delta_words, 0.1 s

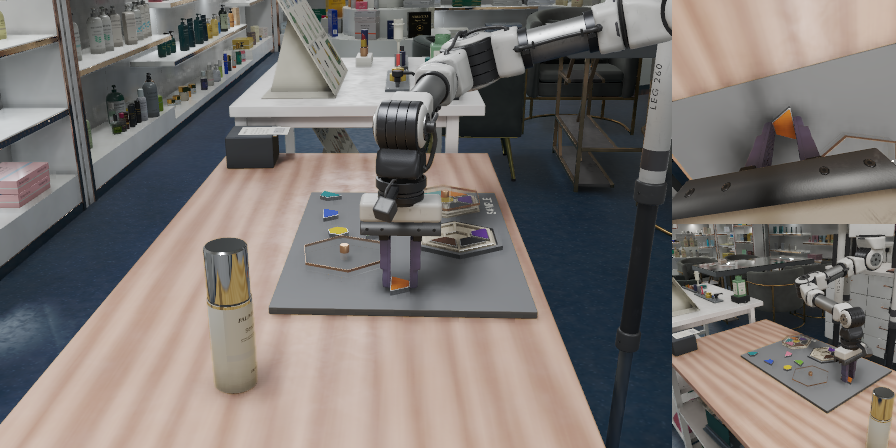R 82 451 990, 0 100 0, -100 0 10, 27. Base. Camera 479, -1 35 94, 100 2 0

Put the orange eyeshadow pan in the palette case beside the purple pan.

R up 1 close 3 B500500500
